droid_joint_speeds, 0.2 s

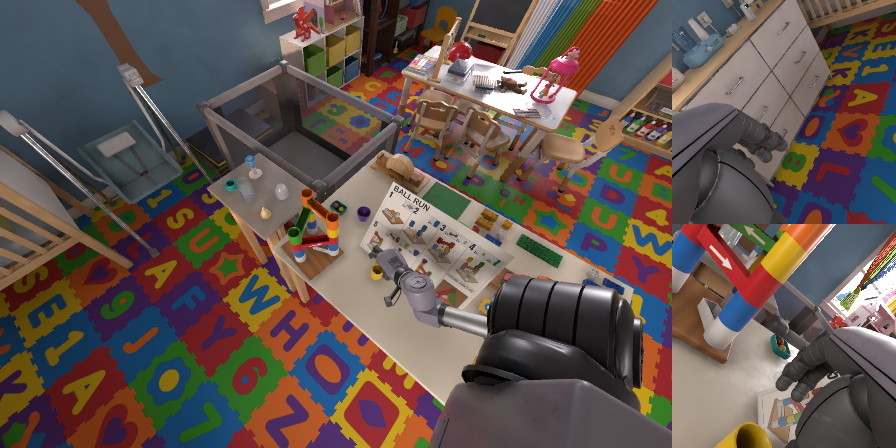R joints -41 23 100 -55 -30 89, 275 -435 98, 23 -22 -95, 85 -43 31, 64, tips 15 7 125, 24 86 125, 5 86 125, -11 40 66, -27 38 59. L joints -31 7 123 -24 -63 56, 301 363 162, 8 0 -100, -71 -70 -6, 96, tips 15 12 123, 26 -105 124, 5 -106 125, -16 -106 122, -40 -102 103. Torso joints 645. Base. Head -56 58. Camera 199 -57 924, 30 -44 -84, -83 -56 0

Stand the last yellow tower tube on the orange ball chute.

[0.09, -0.06, -0.24, -0.23, 0.12, 0.20, 0.35, -0.001, 0.008, 0.000, -0.001, -0.011, 0.000, 0.000, -0.011, 0.000, 0.000, 0.000, 0.000, 0.000, 0.000, 0.000, 0.00, 0.01, 0.00, 0.00, 0.00, 0.00, 0.00, 0.000, 0.000, 0.000, 0.000, 0.000, 0.000, 0.000, 0.000, 0.000, 0.000, 0.000, 0.000, 0.000, 0.000, 0.000, -0.001, 0.000, 0.000, 0.00, 0.00, 0.00]
